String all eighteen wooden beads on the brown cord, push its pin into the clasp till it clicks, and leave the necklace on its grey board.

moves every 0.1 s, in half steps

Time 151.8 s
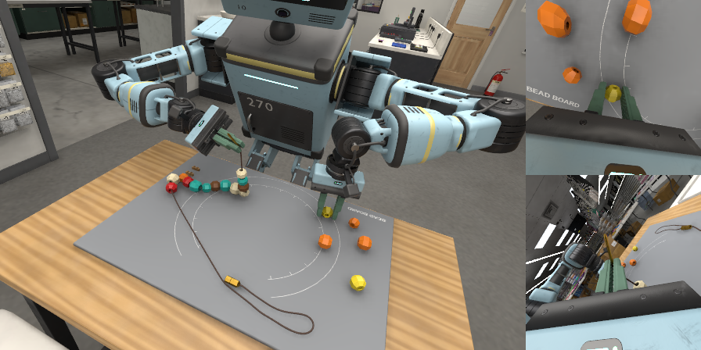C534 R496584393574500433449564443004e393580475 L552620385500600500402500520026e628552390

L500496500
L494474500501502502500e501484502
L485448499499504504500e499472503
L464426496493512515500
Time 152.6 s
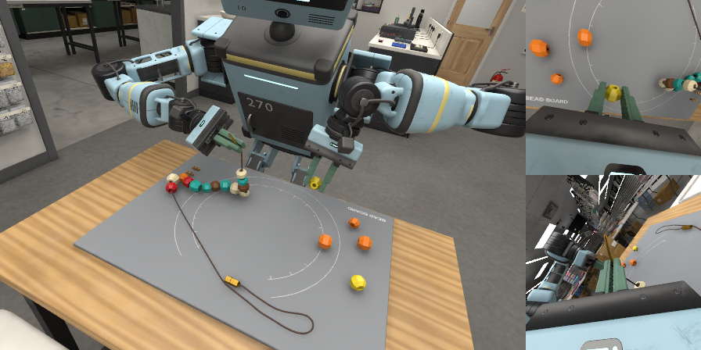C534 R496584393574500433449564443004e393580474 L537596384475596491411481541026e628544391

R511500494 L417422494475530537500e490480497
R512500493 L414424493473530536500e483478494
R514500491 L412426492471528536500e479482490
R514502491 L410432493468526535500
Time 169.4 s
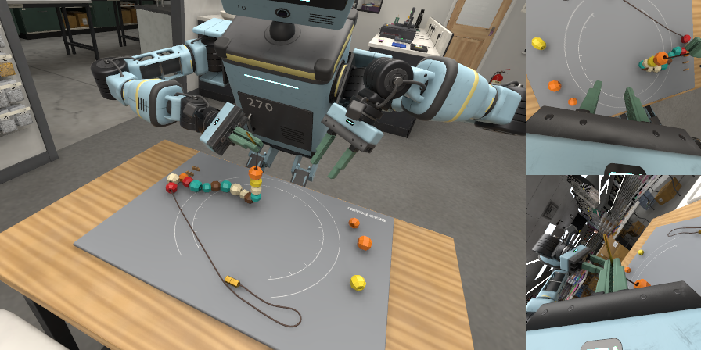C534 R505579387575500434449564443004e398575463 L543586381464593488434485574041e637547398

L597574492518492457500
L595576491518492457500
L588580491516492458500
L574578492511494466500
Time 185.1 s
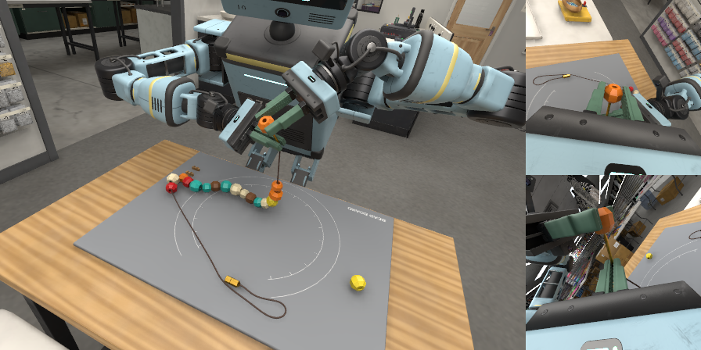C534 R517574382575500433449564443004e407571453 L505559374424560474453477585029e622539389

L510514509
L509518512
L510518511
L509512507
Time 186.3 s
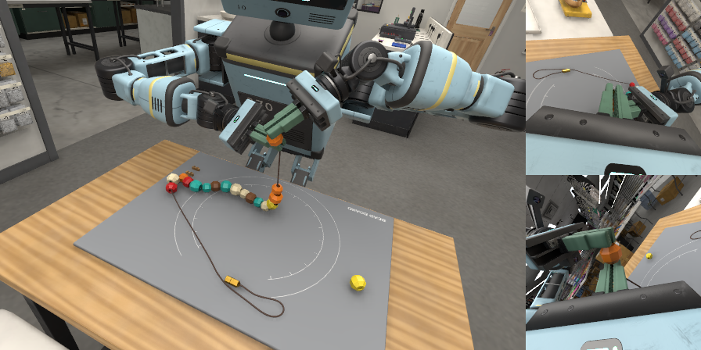C534 R517574382575500433449564443004e407571453 L508563377424560474453477585004e626542390

hold
hold
R500500500500500500540
R500500500500500500540
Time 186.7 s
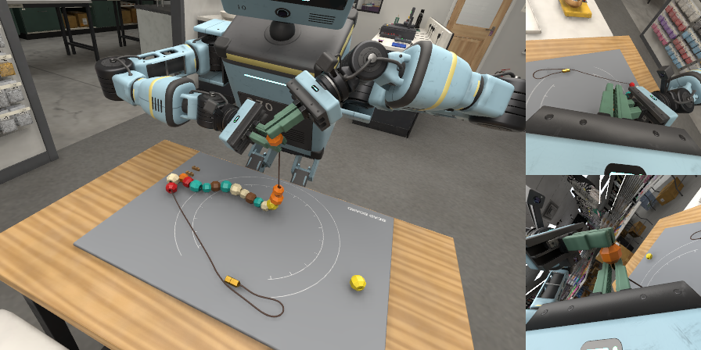C534 R517574382575500433449564443016e407571453 L508563377424560474453477585003e626542390

R500500500500500500540
R500500500500500500540
R500500500500500500530
hold
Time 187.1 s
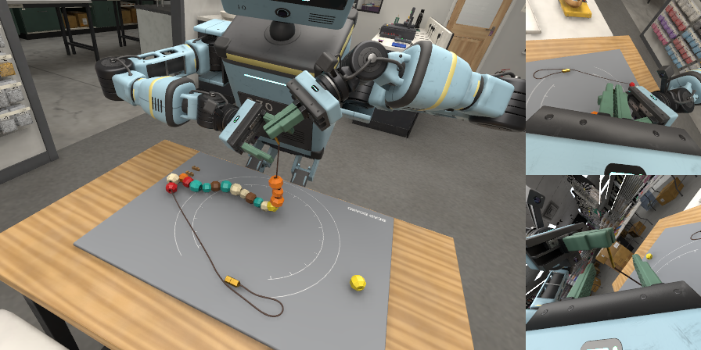C534 R517574382575500433449564443068e407571453 L508563377424560474453477585003e626542390

hold
hold
hold
hold
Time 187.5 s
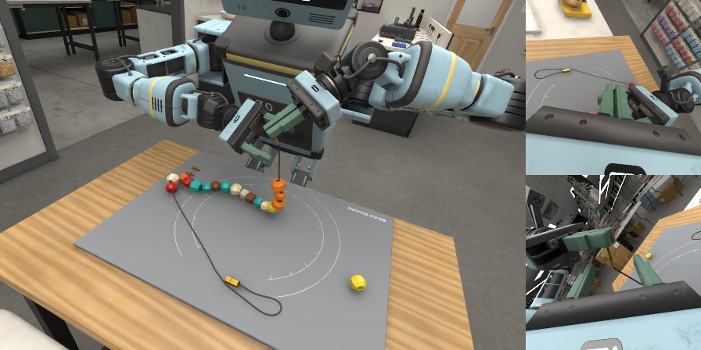C534 R517574382575500433449564443068e407571453 L508563377424560474453477585003e626542390

hold
hold
hold
hold
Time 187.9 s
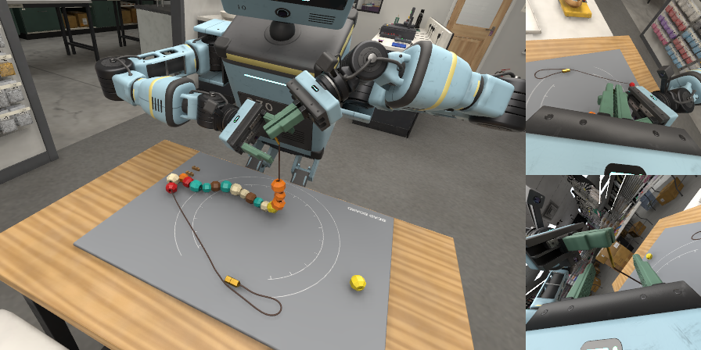C534 R517574382575500433449564443068e407571453 L508563377424560474453477585003e626542390

R503506503499502498500
R507512506497504497460
R504508505497504497460
R501502502499502498460
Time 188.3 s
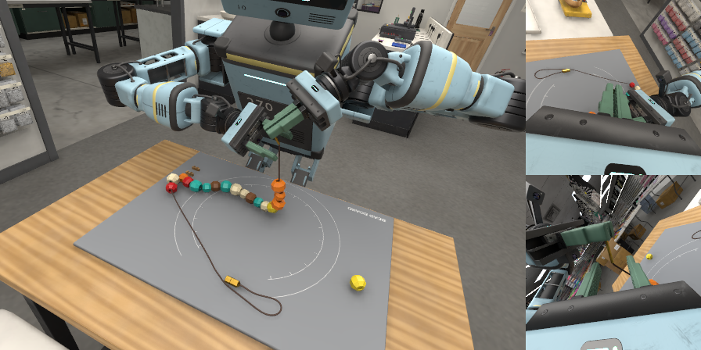C534 R517575383573498432449564443040e408575453 L508563377424560474453477585003e626542390

R500500500500500500460
R500500500500500500468
hold
hold
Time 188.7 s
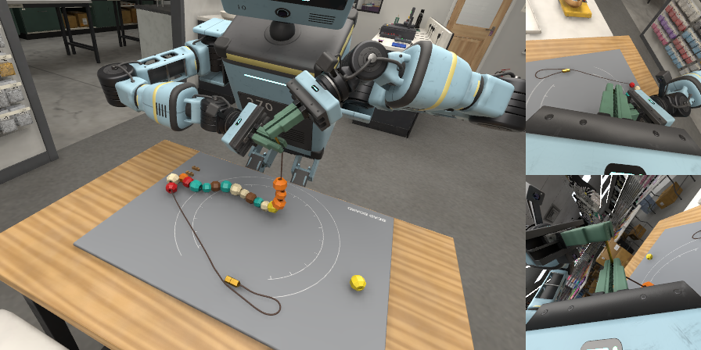C534 R517575383573498432449564443004e408575453 L508563377424560474453477585003e626542390

hold
L500500500500500500514
hold
hold
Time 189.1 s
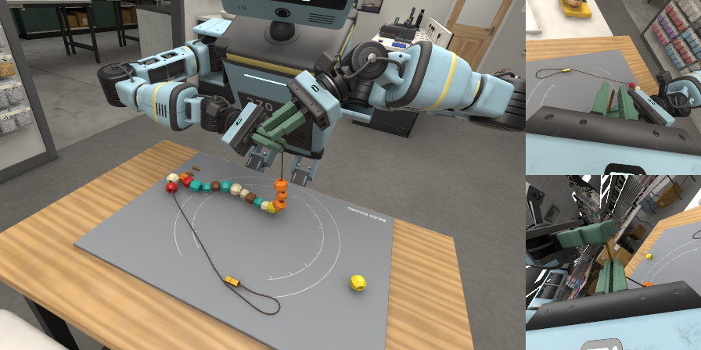C534 R517575383573498432449564443004e408575453 L508563377424560474453477585017e626541390

hold
L503498501500500500527
L517486506
L537478508501498497500
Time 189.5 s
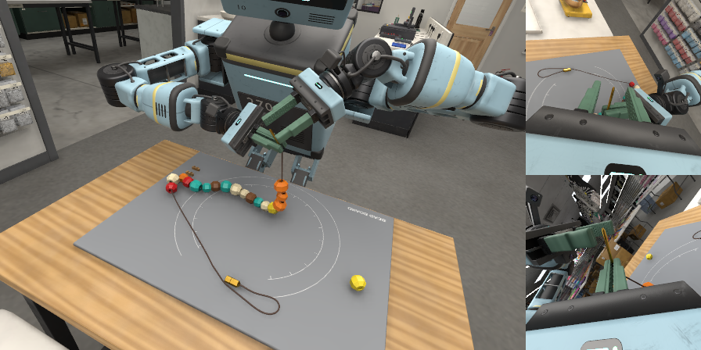C534 R517575383573498432449564443004e408575453 L510561378425560474453477585044e627542391

L560494489512492493500
L574520464525486487500e538514529
R499500498 L577546444535476479500e524508519
R499498496501498502500 L575562436544466473500
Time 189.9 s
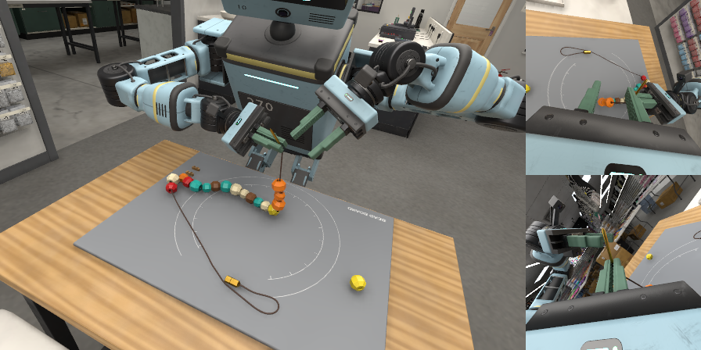C534 R517575382573498432449564443004e408575453 L526567369436574478438467571044e634544396

R497496497 L571570433544458469500
R497496499503498501500 L570574434541456468500
R500496500 L566576435539454467500
R499496498 L564576436536452465500e468492476
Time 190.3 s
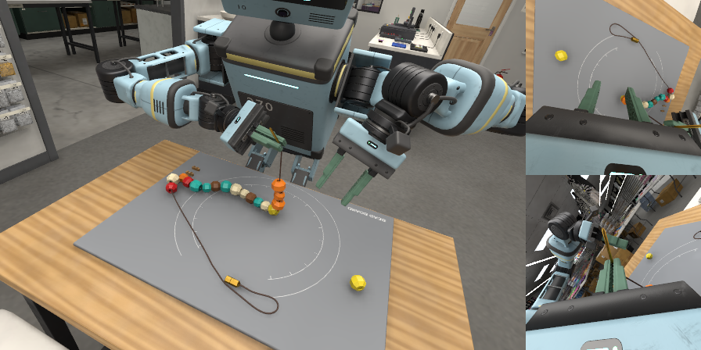C534 R517574382574499433449564443004e407572453 L541583354462592488412468535044e632545394

L563578434531450463500
R497498499501498502500 L559578436524450461500
L558584438520450461500
R499498498 L552584445517456464500
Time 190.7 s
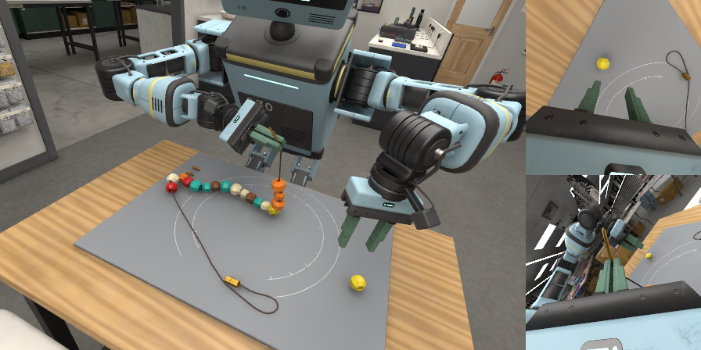C534 R517574382574500433449564443004e407571453 L554601340492600498400492495044e622545387

L536572459509472478500
L521556475503488490500
L510532488499496496500e492504495
L502514495
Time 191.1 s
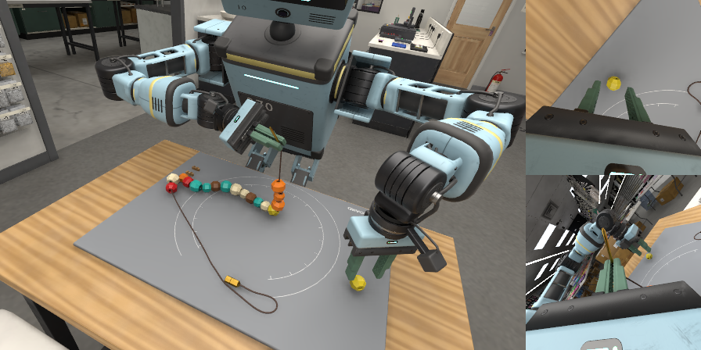C534 R517574382575500433449564443004e407571453 L558611335500600500401500486044e617548384

hold
hold
hold
hold
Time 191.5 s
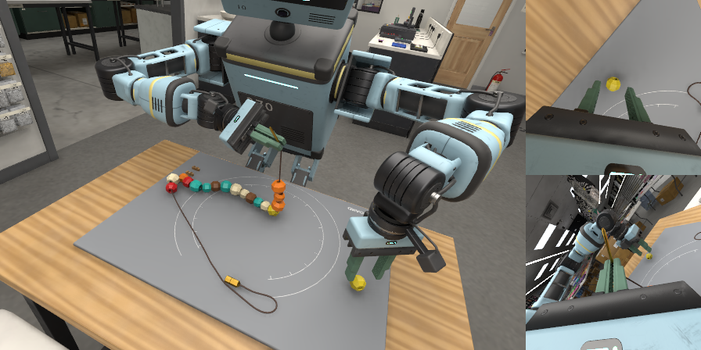C534 R517574382575500433449564443004e407571453 L558611335500600500401500486044e617548384

hold
L500518500500502500500
L499536498500504500500
L501538497500504500500
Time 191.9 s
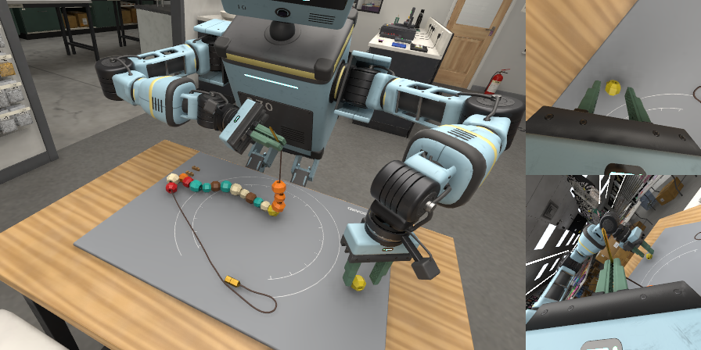C534 R517574382575500433449564443004e407571453 L558616335500600500401500487044e617549383

L501528497500504500500
L500516500
L498510501500502500460
L500504500500500500460
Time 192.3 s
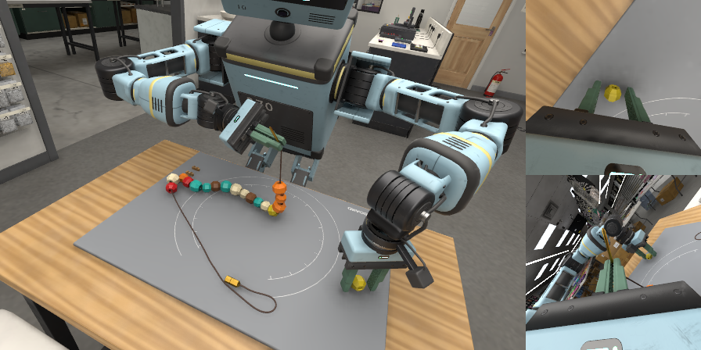C534 R517574382575500433449564443004e407571453 L558619335500600500401500489044e616551383

L500500500500500500460
L500498500500500500471
L498494501
L496472506501502502500
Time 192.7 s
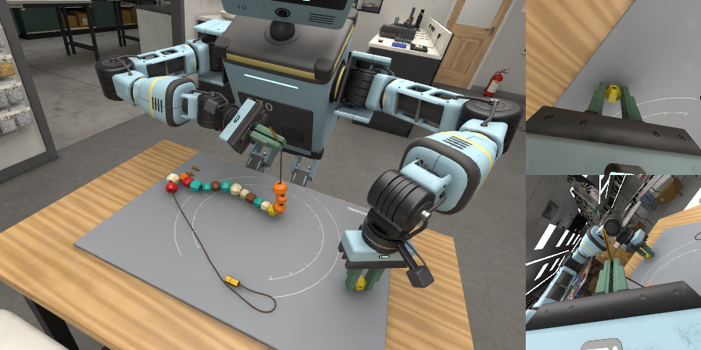C534 R517574382575500433449564443004e407571453 L558618335500600500401500489026e616551383

L490446512499504504500
L476422522493516515500e526474518
L460406532486532526500e537476525
R503498501 L452402539482542532500e543484529
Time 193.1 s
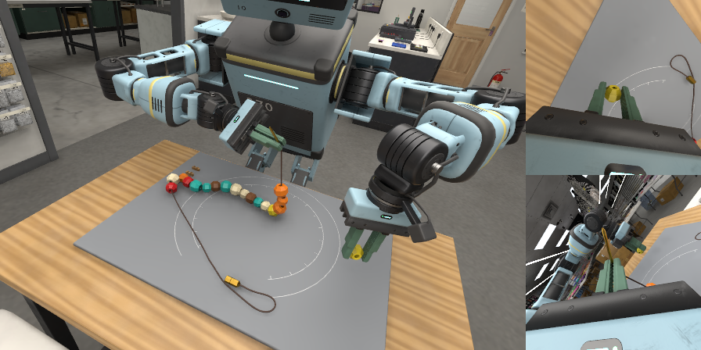C534 R517574382575500433449564443004e407571452 L551600341485599494401486507026e622547387

R506500498 L447406543479544535500e543488531
R509502495 L444408544475544537500
R511500494 L440410545473544536500
R513500495 L437412549469542533500
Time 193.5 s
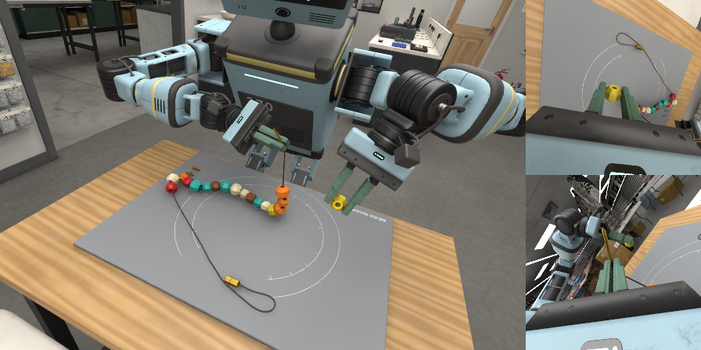C534 R519574381575500433449564443004e408571451 L539580351457589484416467543026e630545393

R515500494 L435412549465540532500
R514500493 L433414550460538532500
R512500493 L431418551460536530500e508488510
R509500497 L424424554459532528500
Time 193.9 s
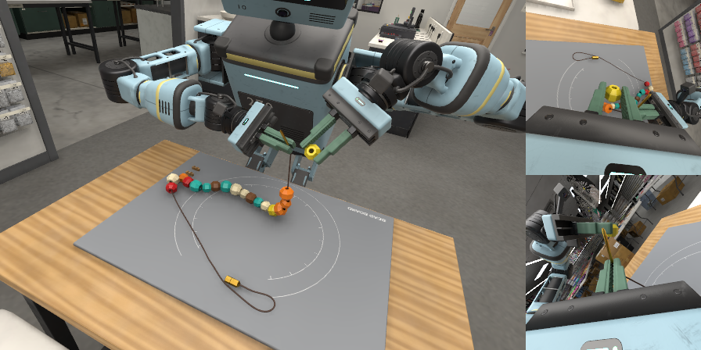C534 R522574379575500433449564443004e411571449 L526564361435573477438467571026e633544395

R506500498 L421436550462526525500
L431466538478516515500
L449494523492506507500
L469504509
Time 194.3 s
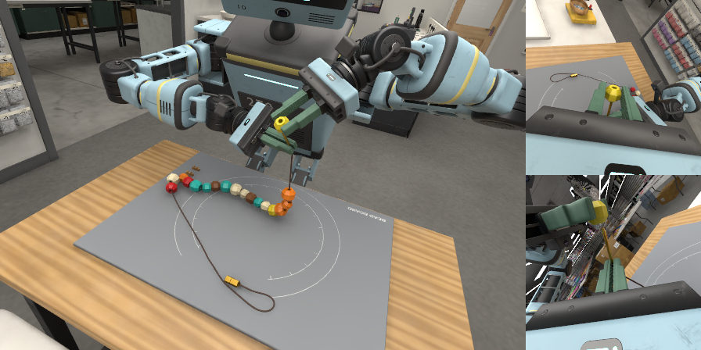C534 R522574379574500433449564443004e412571448 L511555370424559474451475584026e628541392

L490506502
L499504498500500500500
hold
L500500500
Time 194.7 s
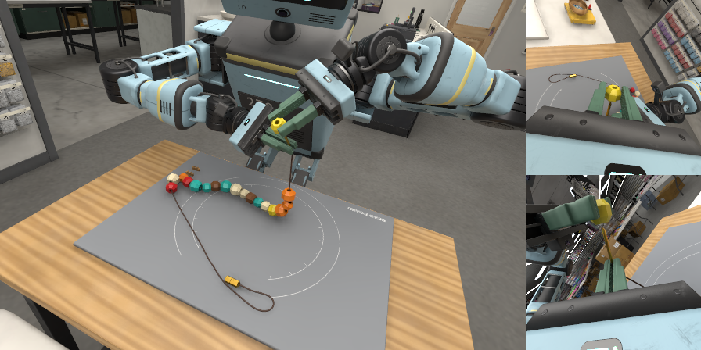C534 R522574379575500433449564443004e412571448 L510556370424559474451475584026e627541391

hold
hold
hold
hold
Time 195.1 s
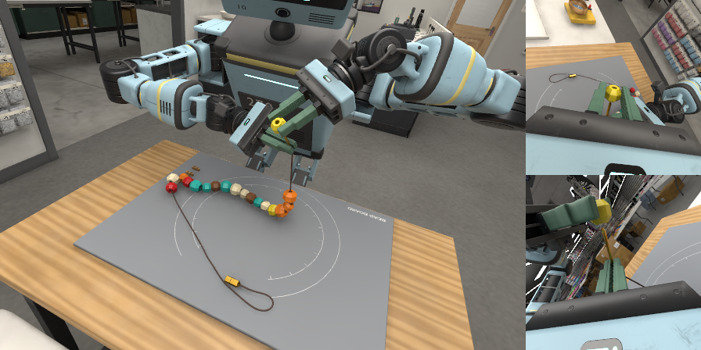C534 R522574379575500433449564443004e411571448 L510556370424559474451475584026e627541391

hold
hold
hold
hold
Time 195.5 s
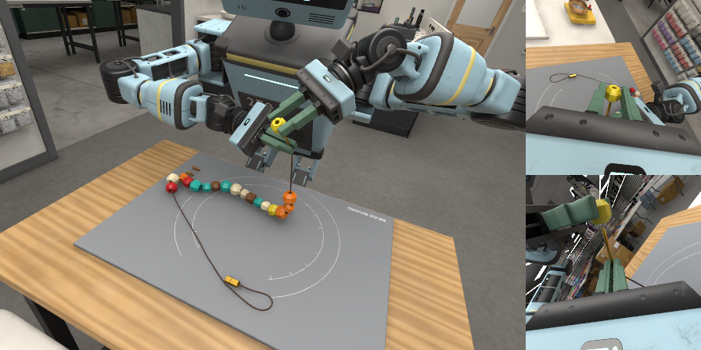C534 R522574379575500433449564443004e411571448 L510556370424559474451475584026e627541391

hold
hold
hold
hold
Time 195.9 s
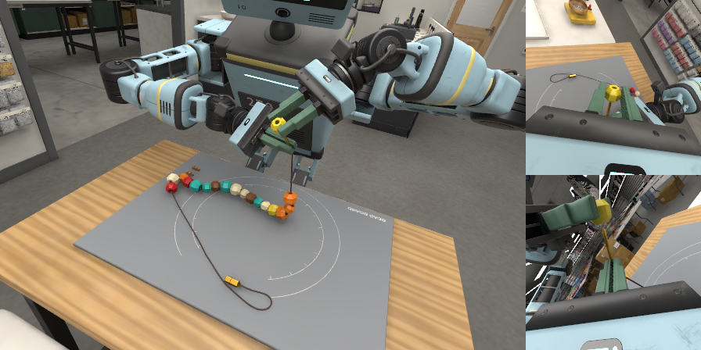C534 R522574379575500433449564443004e411571448 L510556370424559474451475584026e627541391

hold
hold
hold
hold
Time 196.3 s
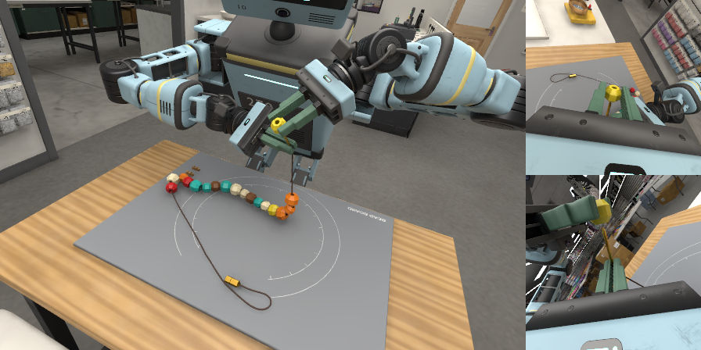C534 R522574379575500433449564443004e411571448 L510556370424559474451475584026e627541391

hold
hold
hold
hold
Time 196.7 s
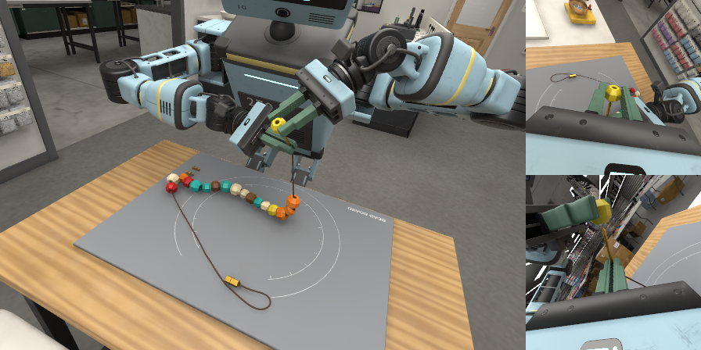C534 R522574379575500433449564443004e411571448 L510556370424559474451475584026e627541391

hold
hold
hold
hold
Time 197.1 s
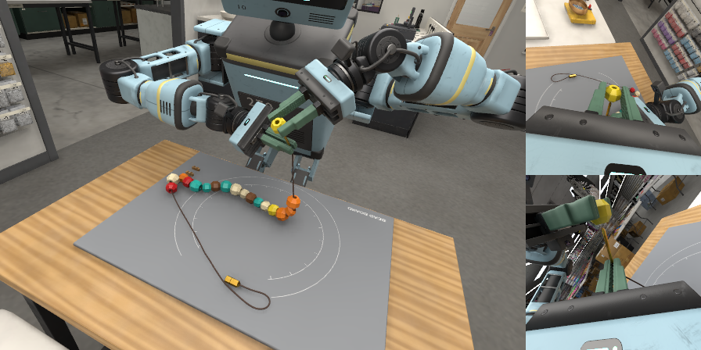C534 R522574379575500433449564443004e411571448 L510556370424559474451475584026e627541391

hold
hold
hold
hold
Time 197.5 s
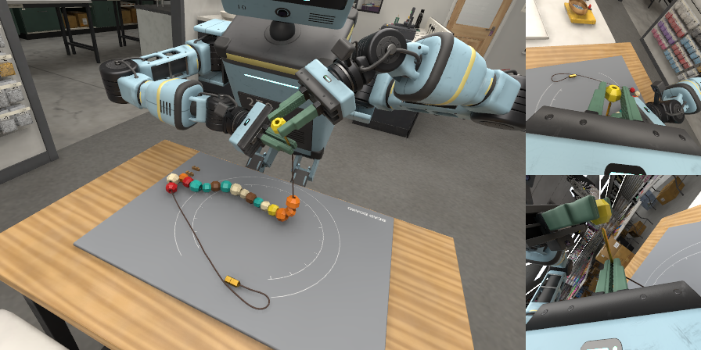C534 R522574379575500433449564443004e411571448 L510556370424559474451475584026e627541391

hold
hold
hold
hold
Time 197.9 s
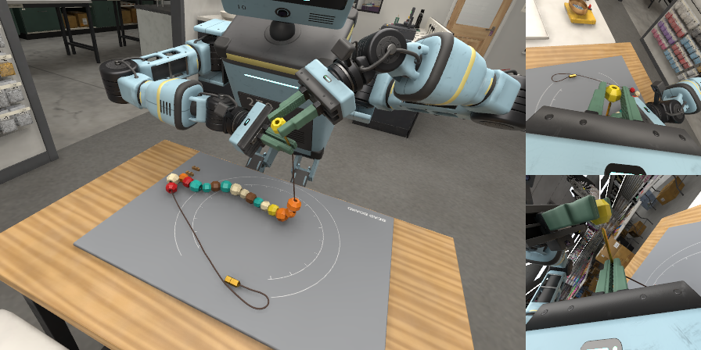C534 R522574379575500433449564443004e411571448 L510556370424559474451475584026e627541391

hold
hold
hold
L501502502
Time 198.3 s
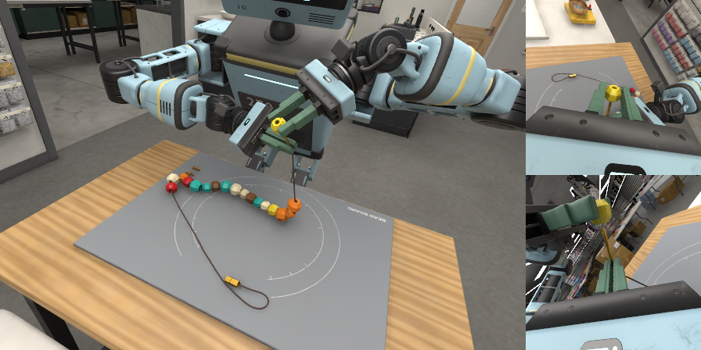C534 R522574379575500433449564443004e411571448 L510556370424559474451475584026e627541391

L502506506
L505510509
L508514510
L510520511
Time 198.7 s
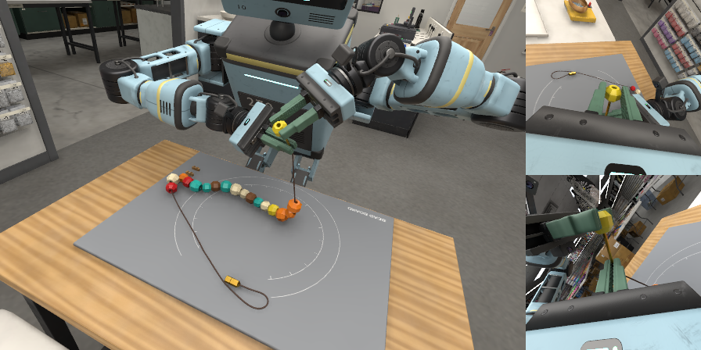C534 R522574379575500433449564443004e411571448 L511558372424559474451475584026e628542392

L514524514
L510518511
L507512506500500500513
hold
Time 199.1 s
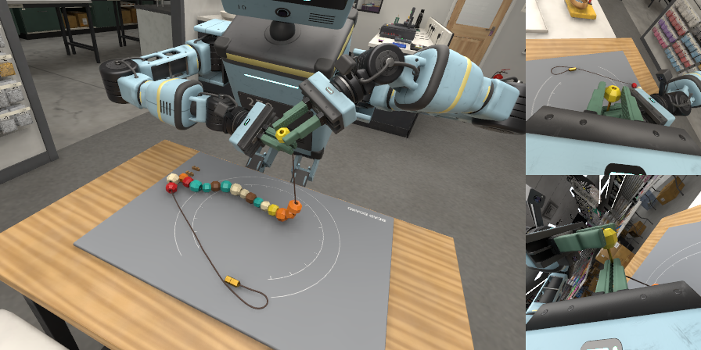C534 R522574379575500433449564443004e411571448 L514562374424559473451475584028e631544393

L501502502
hold
L500500500500500500461
hold
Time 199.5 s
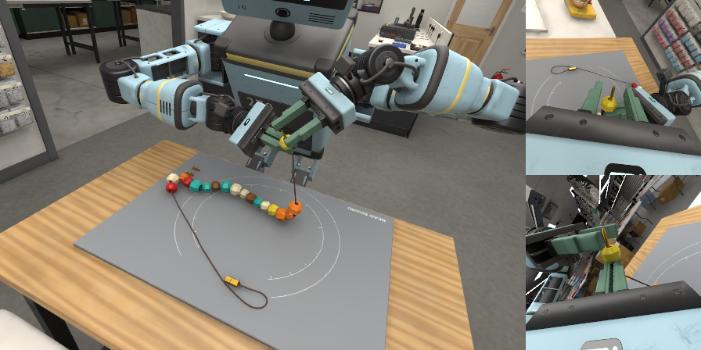C534 R522574379575500433449564443004e411571448 L514562374424559474451475584031e631544393

hold
hold
hold
hold
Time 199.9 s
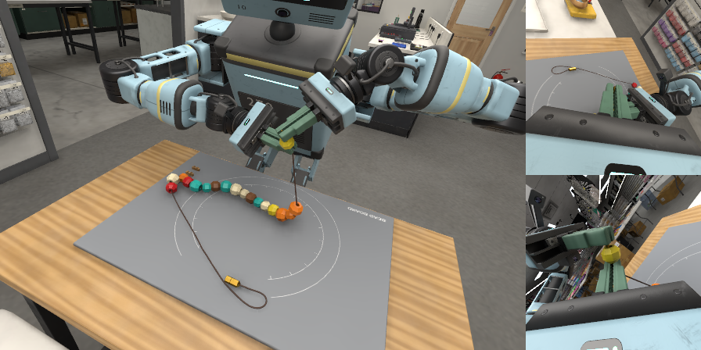C534 R522574379575500433449564443004e411571448 L514562374424559474451475584004e631544393

R500500500500500500540
R500500500500500500540
R500500500500500500540
R500500500500500500540
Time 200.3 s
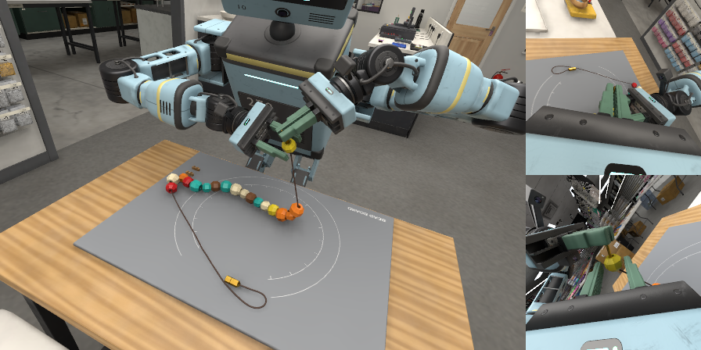C534 R522574379575500433449564443044e411571448 L514562374424559474451475584003e631544393

R502500499500500500530
hold
R500500500
hold
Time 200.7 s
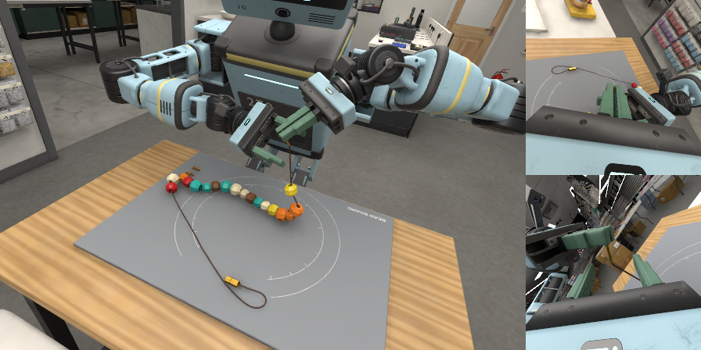C534 R522574379575500433449564443068e412571448 L514562374424559474451475584003e631544393

hold
hold
hold
hold
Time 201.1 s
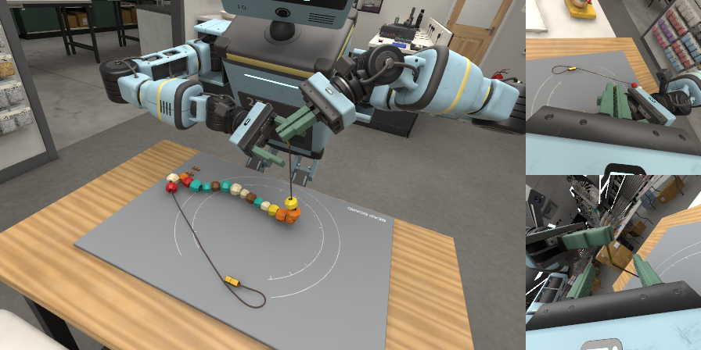C534 R522574379575500433449564443068e412571448 L514562374424559474451475584003e631544393

hold
hold
hold
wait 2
R497494497
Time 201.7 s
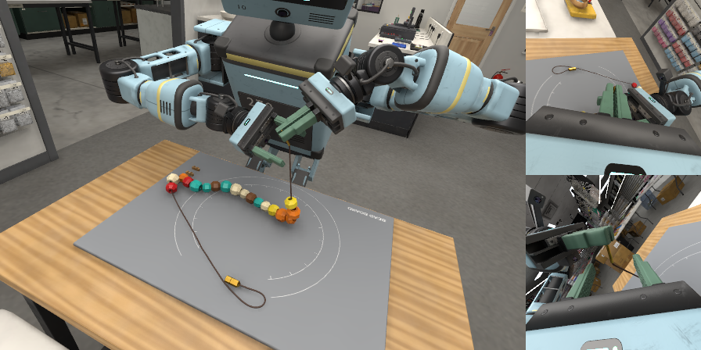C534 R522574379575500433449564443068e412571448 L514562374424559474451475584003e631544393

R493488494500500500460
R494492496500500500460
R497498499500500500460
R500500500500500500460
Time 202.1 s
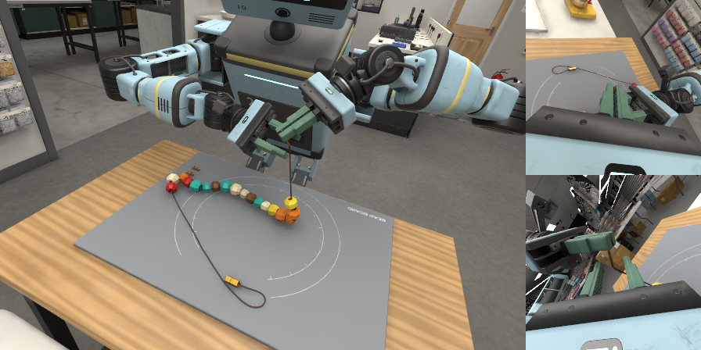C534 R521572378575500433449564443029e411569448 L514562374424559474451475584003e631544393

R500500500500500500464
hold
hold
hold
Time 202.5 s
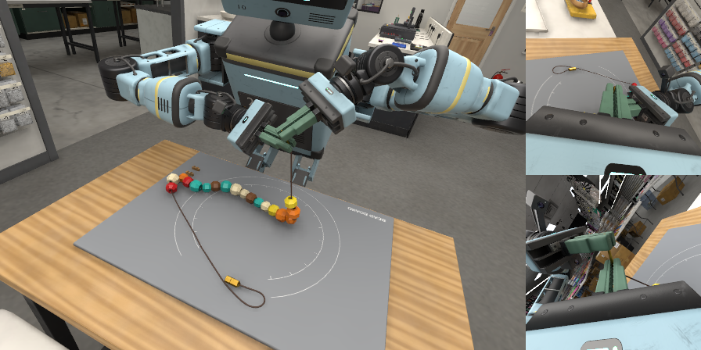C534 R521572378575500433449564443004e411569448 L514562374424559473451475584003e631544393

L500498500500500500514
hold
hold
hold
